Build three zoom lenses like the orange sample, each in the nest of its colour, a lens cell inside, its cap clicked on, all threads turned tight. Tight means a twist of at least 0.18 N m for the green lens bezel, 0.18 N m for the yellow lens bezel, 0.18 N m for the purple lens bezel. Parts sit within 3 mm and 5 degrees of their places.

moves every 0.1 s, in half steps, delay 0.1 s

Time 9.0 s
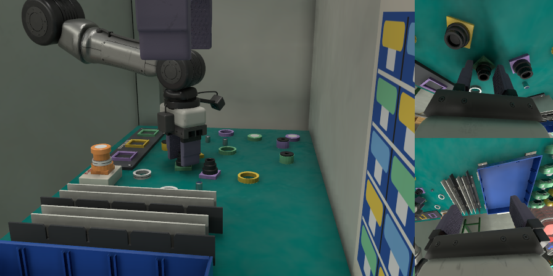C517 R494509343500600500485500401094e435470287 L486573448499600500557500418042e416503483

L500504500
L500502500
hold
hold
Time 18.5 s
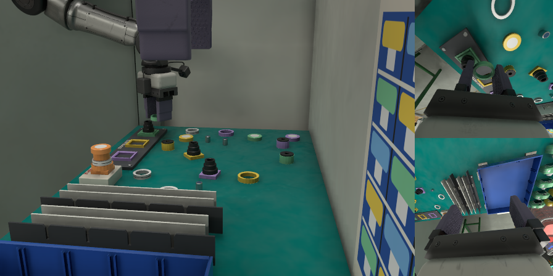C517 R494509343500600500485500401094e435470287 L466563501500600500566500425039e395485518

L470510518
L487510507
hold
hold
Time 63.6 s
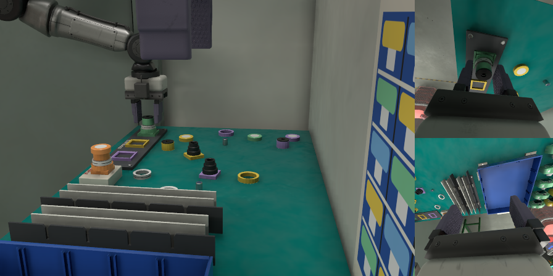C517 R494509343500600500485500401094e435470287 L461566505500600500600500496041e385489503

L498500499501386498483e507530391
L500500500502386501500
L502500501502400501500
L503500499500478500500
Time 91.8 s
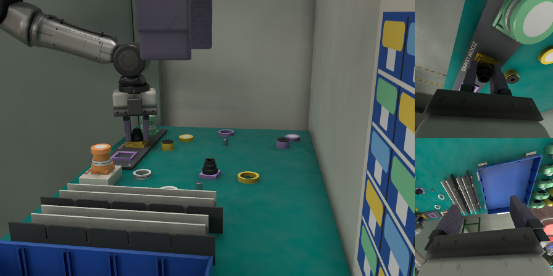C517 R494509343500600500485500401094e435470287 L457571482500600500599500515028e382492486

L497500501
L497502501503504499500
L498502499503508499500
L501500498500506500500
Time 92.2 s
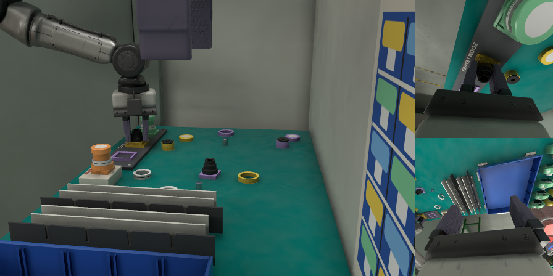C517 R494509343500600500485500401094e435470287 L457571482500600501599500514028e382492485

L502500496
L503504499
L500506500500496500512
hold
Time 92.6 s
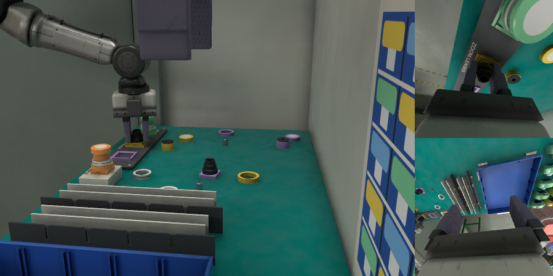C517 R494509343500600500485500401094e435470287 L457572482500600500599500513028e382492486

hold
hold
hold
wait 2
L500482500
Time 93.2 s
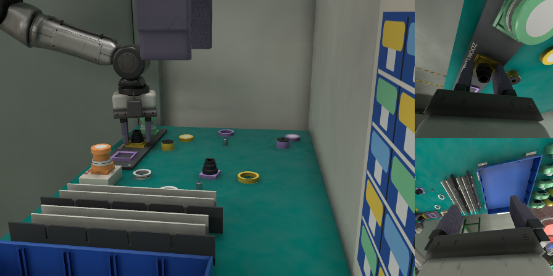C517 R494509343500600500485500401094e435470287 L457572482500600500599500514040e382493485

L503464499
L515448488500508500500
L532442474500516500513e513504514
L555454455500522500500
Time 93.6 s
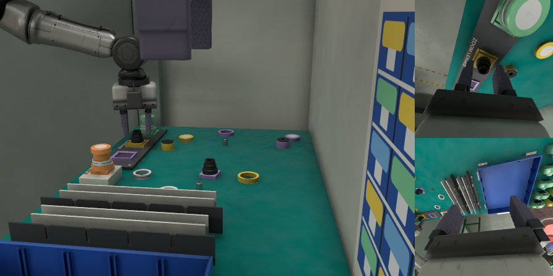C517 R494509343500600500485500401094e435470287 L458565481500600500599500512040e381492486

L574474441500528500500
L583492433499532502500
L583500433499532502500
L583502433500534500500
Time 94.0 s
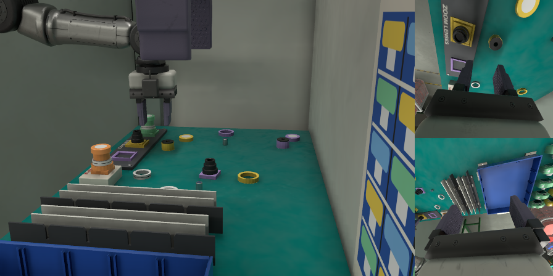C517 R494509343500600500485500401094e435470287 L470559472500600500600500496043e393497486

L581504432500534500500e592524487
L583506433498536499500
L583506435498536499500
L583508433500534500500
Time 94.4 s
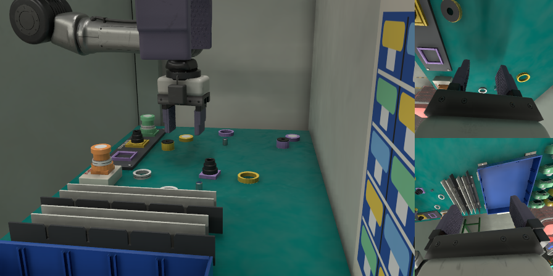C517 R494509343500600500485500401094e435470287 L489560456500600500595500469053e412503482

L581512432500534500500
L581518432500534500500
L576524436498530499500
L565532446498526499500
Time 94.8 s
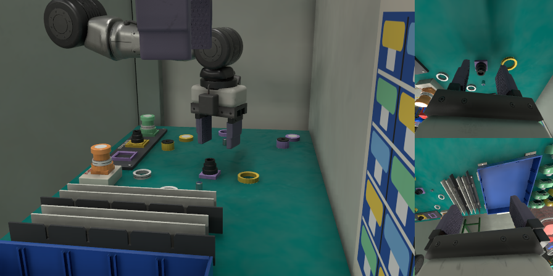C517 R494509343500600500485500401094e435470287 L506563442500600501584501446053e433504475

L552538457500522500500
L531536476500514500500
L515528490498508499500
L502516496498504499500
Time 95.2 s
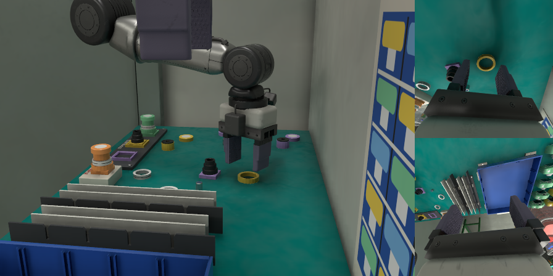C517 R494509343500600500485500401094e435470287 L517570433500600500575501434053e447502468

L498506499
hold
hold
L500508500
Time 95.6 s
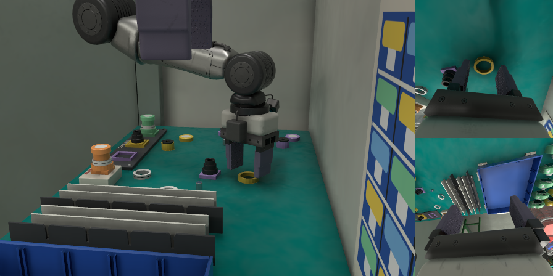C517 R494509343500600500485500401094e435470287 L518572432500600500573500432053e448502468

L501516498
L501518498
L500514500500500500477
L499508502
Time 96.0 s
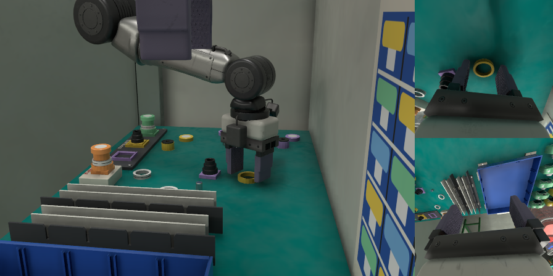C517 R494509343500600500485500401094e435470287 L518575432500600500574500432053e449502467

L500504500
hold
hold
hold
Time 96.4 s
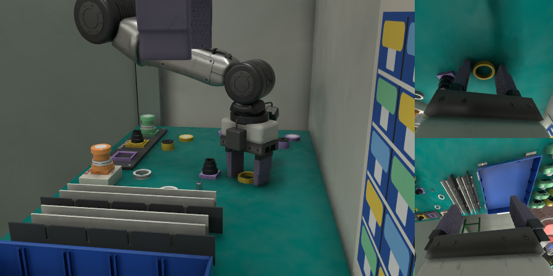C517 R494509343500600500485500401094e435470287 L518576432500600500574500432050e449501467

hold
hold
hold
L497484501500500500490
L492464507
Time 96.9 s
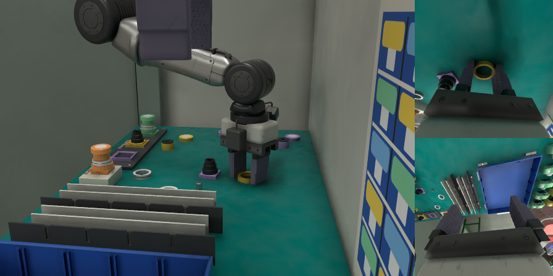C517 R494509343500600500485500401094e435470287 L518576432500600500574500432038e449501467

L472448524e461510540
L451442542
L429452558
L420466567
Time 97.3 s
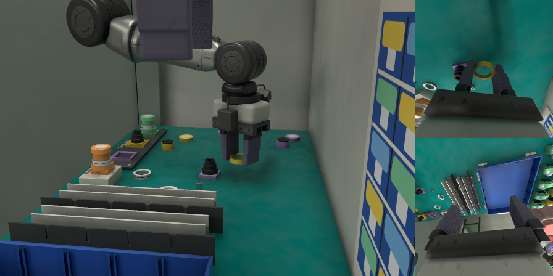C517 R494509343500600500485500401094e435470287 L512566437500600500574500432038e441503474

L414482570502500501500
L413490572
L412496574
L412498574
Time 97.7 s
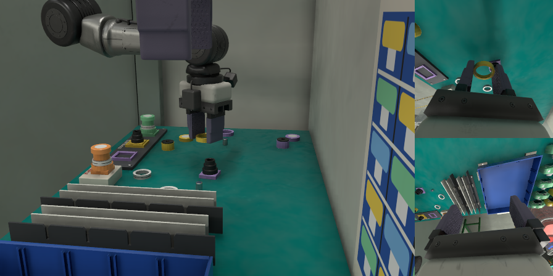C517 R494509343500600500485500401094e435470287 L495561450500600500574500432038e423503487

L414502574e416470569
L413502572e419462568
L412502574
L414502570
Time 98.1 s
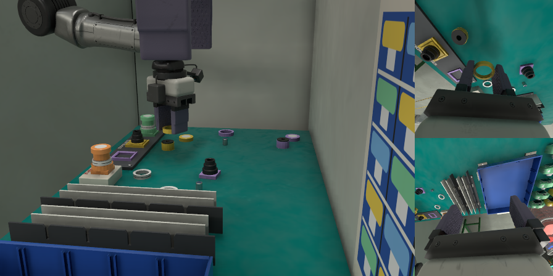C517 R494509343500600500485500401094e435470287 L477561466500600500574500432038e405497501

L421506565
L432508557
L455514539
L475518523
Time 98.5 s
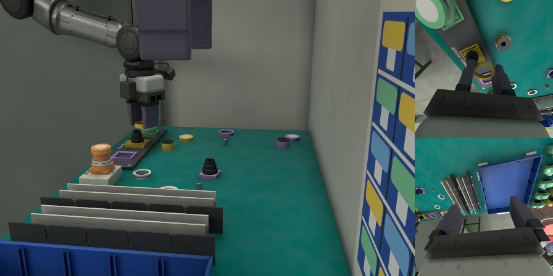C517 R494509343500600500485500401094e435470287 L461562479500600500574500432038e391488511

L491514509
hold
hold
hold
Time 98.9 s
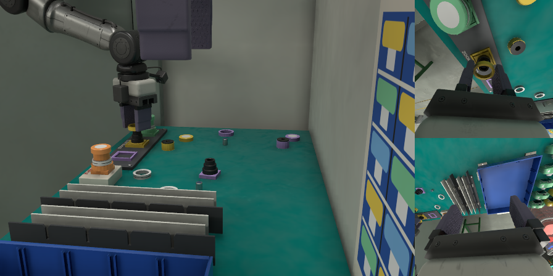C517 R494509343500600500485500401094e435470287 L457564482500600500574500432038e388486512

hold
L498504499
L498508499
L500510500
L502510501
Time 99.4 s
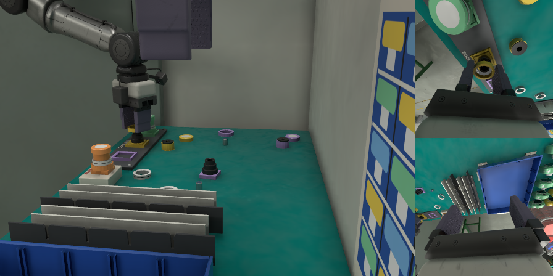C517 R494509343500600500485500401094e435470287 L457565482500600500574500432038e388486512

L500510500
L500510500
L500510500
L500510500
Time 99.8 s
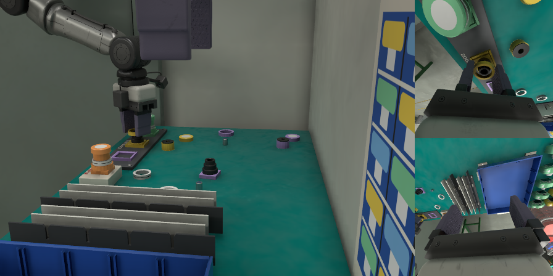C517 R494509343500600500485500401094e435470287 L457567482500600500574500432038e389486512

L500512500
L500512500
L500510500
L500510500
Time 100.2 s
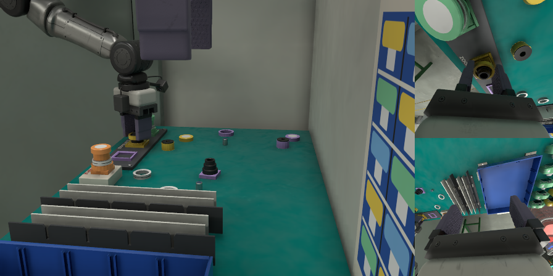C517 R494509343500600500485500401094e435470287 L457570482500600500574500432038e390487511

L500512500
L500510500500500500512
L500506500
hold
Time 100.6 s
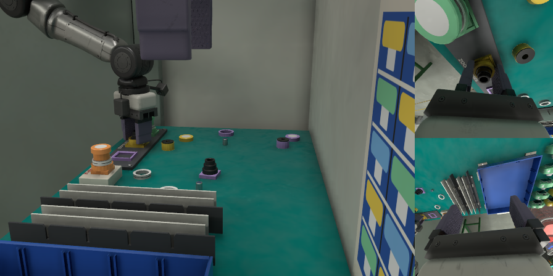C517 R494509343500600500485500401094e435470287 L457572482500600500574500432038e390488510

hold
hold
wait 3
L500484500
L500466496
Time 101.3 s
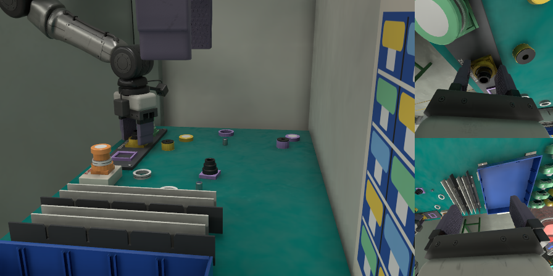C517 R494509343500600500485500401094e435470287 L457572482500600500574500432050e390488510

L507452479
L516450456500500500497e505508491
L526470428e521526468
L533492411
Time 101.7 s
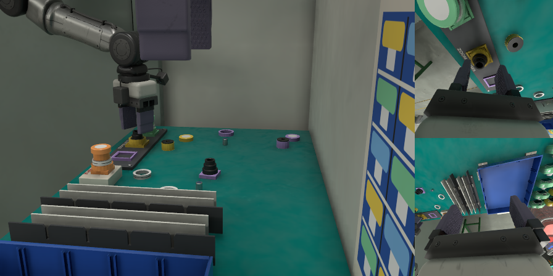C517 R494509343500600500485500401094e435470287 L458563478500600500574500432050e389488510

L537508400
L537512400
L536514401
L536512401
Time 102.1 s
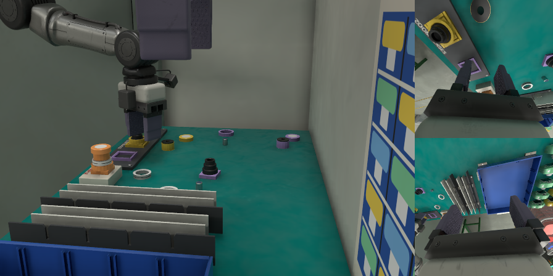C517 R494509343500600500485500401094e435470287 L466563459500600500574500432047e396496496

L536512401
L536514401e549522428
L536514401
L535512403
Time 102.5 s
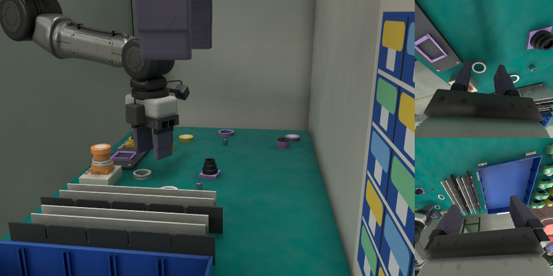C517 R494509343500600500485500401094e435470287 L473566438500600500574500432047e406502480

L530514412
L526518428
L518520453
L509518473
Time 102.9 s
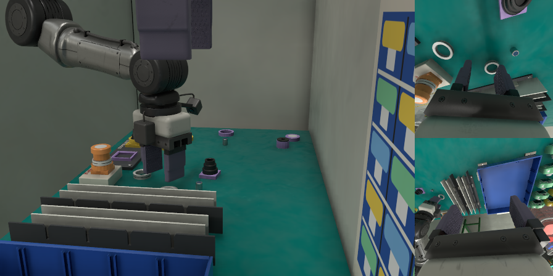C517 R494509343500600500485500401094e435470287 L480570420500600500573500432047e415504466

L503512490
hold
hold
hold
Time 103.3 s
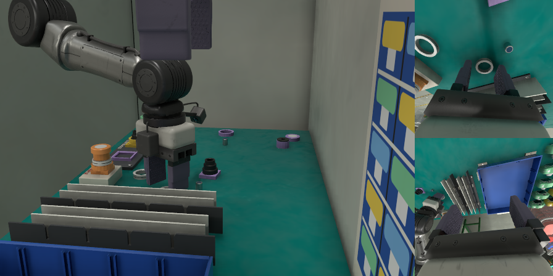C517 R494509343500600500485500401094e435470287 L481572416500600500574500432047e418504463

L500508500
L501516498
L501516498
L501512498500500500478
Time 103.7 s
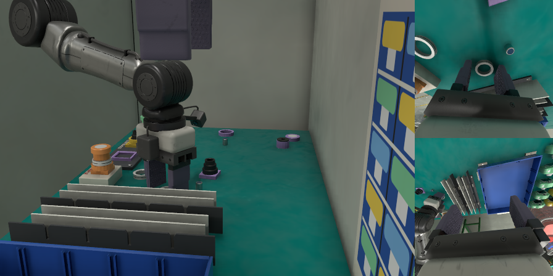C517 R494509343500600500485500401094e435470287 L481574416500600500574500432047e418504462

L500508500
L500504500
L500502500
hold
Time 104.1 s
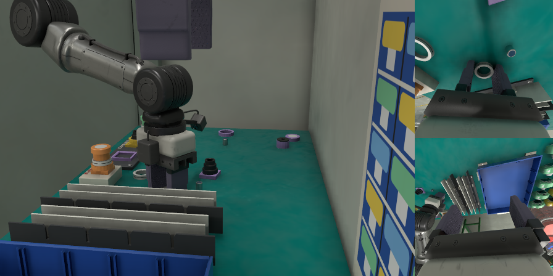C517 R494509343500600500485500401094e435470287 L481576416500600500574500432034e419504462

hold
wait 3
L497486510
L492474523
L482470552e468500549
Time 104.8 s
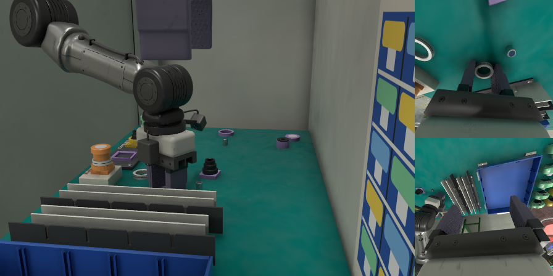C517 R494509343500600500485500401094e435470287 L481576416500600500574500432034e418504463

L470474579e457496570
L464480599
L461484604
L461484604
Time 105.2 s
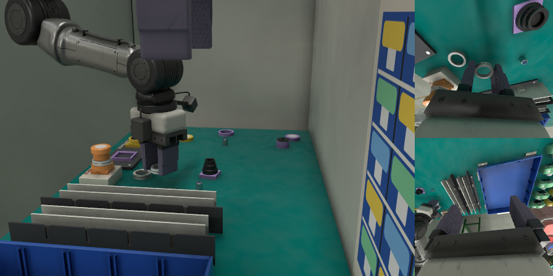C517 R494509343500600500485500401094e435470287 L476569431500600500574500432034e410503475

L461484604
L463484605
L462484607e457466586
L462484607e459460587
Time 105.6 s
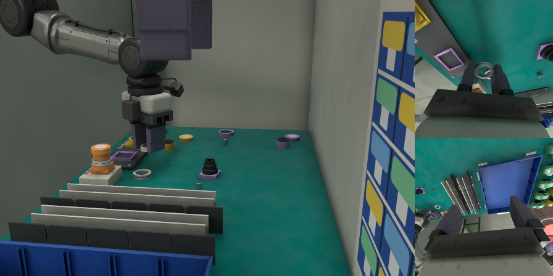C517 R494509343500600500485500401094e435470287 L468566452500600500573500432034e399498491

L463486605e462456582
L467490593
L470494579
L479504557
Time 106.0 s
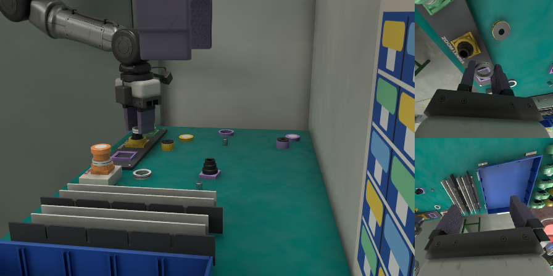C517 R494509343500600500485500401094e435470287 L461563472500600500573500432034e391489508

L487512534
L495512513
L498504504
hold
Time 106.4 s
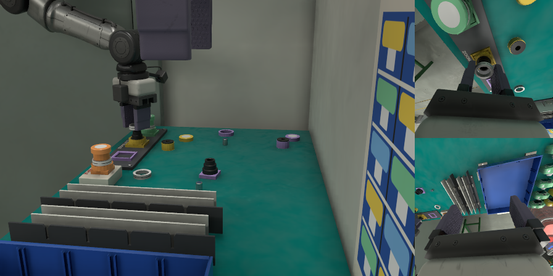C517 R494509343500600500485500401094e435470287 L457564482500600500574500432034e389486513

L500500500
hold
L501504498
L500508500
L500510500
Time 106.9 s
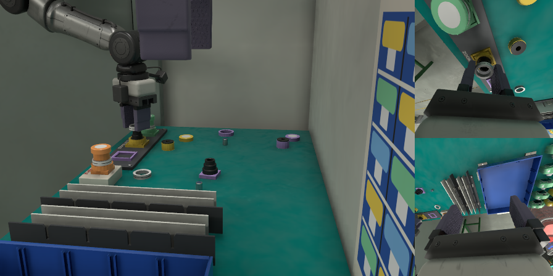C517 R494509343500600500485500401094e435470287 L457564482500600500574500432034e389486513

L500510500
L500510500
L500512500
L500512500
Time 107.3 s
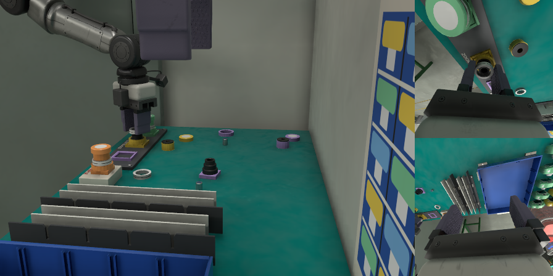C517 R494509343500600500485500401094e435470287 L457567483500600500574500432034e389486512

L500510500
L500510500
L500510500500500500511
L500506500
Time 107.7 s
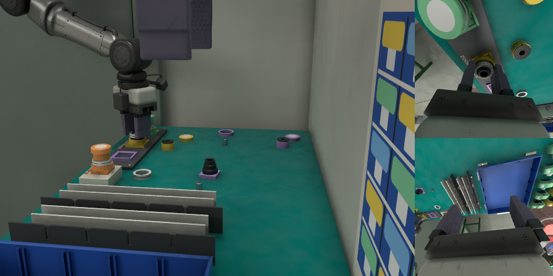C517 R494509343500600500485500401094e435470287 L457569482500600500574500432034e390487512

hold
hold
hold
hold
hold
